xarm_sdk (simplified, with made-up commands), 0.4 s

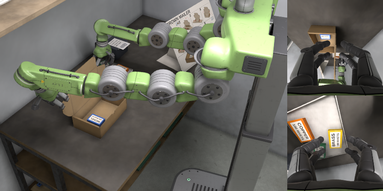R 704 -241 70, 7 -1 -100, 44 90 2, 57, tips 19 -37 147, 18 37 146, -18 36 146, -18 -36 146. L 691 216 217, -8 -46 -88, 99 -16 0, 26, tips 19 21 146, 18 -21 147, -18 -21 147, -18 21 147. Base. Camera 11 1127 1202, 24 -71 -66, -95 -32 0
right.set_servo_cartesian([703.9, -241.3, 70.4, 178.7, 3.7, 153.5])
right.set_gripper_position(385)
right.move_thumb(18.6, -36.6, 146.5)
right.move_index(18.4, 36.5, 146.5)
right.move_middle(-18.4, 36.0, 146.1)
right.move_ring(-18.4, -36.2, 146.1)
left.set_servo_cartesian([690.8, 216.4, 217.3, -179.9, 27.9, 80.7])
left.set_gripper_position(175)
left.move_thumb(18.6, 21.3, 146.3)
left.move_index(18.4, -20.7, 146.7)
left.move_middle(-18.4, -20.8, 146.6)
left.move_ring(-18.4, 20.6, 146.6)
base.move(0.0, 0.0, 0.0)

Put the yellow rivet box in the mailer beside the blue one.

right.set_servo_cartesian([704.6, -238.9, 69.9, 178.7, 3.7, 153.5])
right.set_gripper_position(388)
right.move_thumb(18.6, -36.0, 146.6)
right.move_index(18.4, 36.8, 146.5)
right.move_middle(-18.4, 36.3, 146.2)
right.move_ring(-18.4, -36.9, 146.2)
left.set_servo_cartesian([691.0, 216.4, 217.2, -179.8, 27.9, 80.7])
left.set_gripper_position(177)
left.move_thumb(18.5, 22.1, 146.7)
left.move_index(18.4, -21.0, 146.8)
left.move_middle(-18.4, -21.2, 146.7)
left.move_ring(-18.4, 20.9, 146.7)
base.move(-0.1, 0.0, 0.0)
